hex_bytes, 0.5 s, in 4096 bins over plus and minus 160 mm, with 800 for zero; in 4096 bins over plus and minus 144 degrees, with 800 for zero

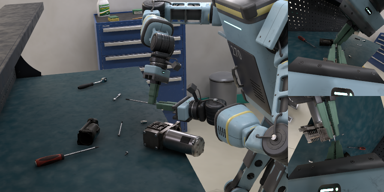R 2 528 1390, -22 91 -35, -48 -42 -77, 3. L 32 536 1366, -86 4 52, 52 1 86, 7. Base. Camera 697, -2 34 94, 100 5 0

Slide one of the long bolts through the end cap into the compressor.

7FE8037BD800800800DAE800800800800800800FFC800800800
